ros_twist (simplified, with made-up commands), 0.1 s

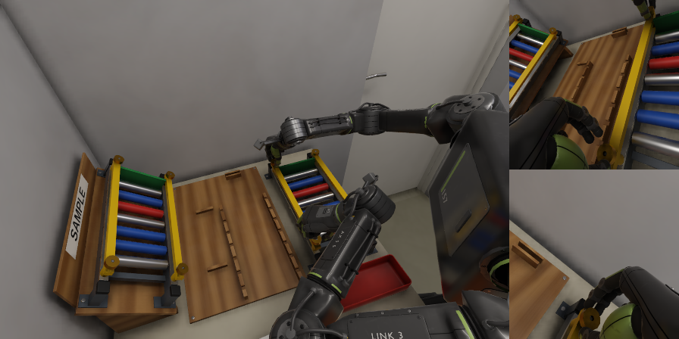R 532 -295 97, 1 0 -100, 63 -78 0, 21, tips 15 29 124, 24 65 125, 6 64 125, -10 43 56, -22 41 51. L 341 -21 119, 0 0 -100, -99 16 0, 28, tips 15 -26 124, 24 -69 125, 6 -69 125, -10 -40 66, -21 -39 59. Base. Camera 329 420 782, 26 -67 -70, -95 -31 -6

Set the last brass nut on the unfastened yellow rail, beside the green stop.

right_twist: {linear: {x: -0.006, y: -0.006, z: 0.003}, angular: {x: 0.00, y: 0.01, z: 1.86}}
right_gripper: {position: 0.025}
right_thumb: {thumb_x: 0.000, thumb_y: -0.018, thumb_z: 0.002}
right_index: {index_x: 0.006, index_y: 0.017, index_z: 0.003}
right_middle: {middle_x: -0.001, middle_y: 0.015, middle_z: 0.002}
right_ring: {ring_x: 0.000, ring_y: 0.000, ring_z: 0.000}
right_little: {little_x: 0.000, little_y: 0.000, little_z: 0.000}
left_twist: {linear: {x: 0.005, y: 0.008, z: -0.028}, angular: {x: -0.02, y: -0.02, z: -1.43}}
left_gripper: {position: 0.021}
left_thumb: {thumb_x: 0.000, thumb_y: -0.071, thumb_z: -0.011}
left_index: {index_x: 0.000, index_y: 0.036, index_z: -0.010}
left_middle: {middle_x: 0.000, middle_y: 0.038, middle_z: -0.012}
left_ring: {ring_x: 0.010, ring_y: 0.000, ring_z: -0.015}
left_little: {little_x: -0.006, little_y: 0.000, little_z: -0.017}
cmd_vel: {linear: {x: 0.000, y: 0.000}, angular: {z: 0.00}}
